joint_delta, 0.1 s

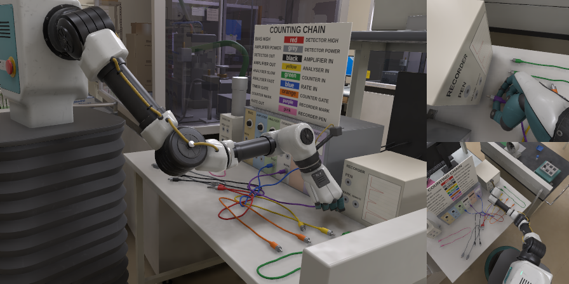R joints 19 35 71 10 -72 121, 500 -579 842, 60 11 -79, -36 -85 -39, 2, tips 18 34 107, 18 57 108, 7 45 62, -10 43 56, -21 42 51. Torso joints 380. Base. Camera -395 -961 1266, 70 66 -27, 69 -72 3

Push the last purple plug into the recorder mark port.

R488522504557535454498t501513493i503487493m500500500r500500500l500500500 B500500500
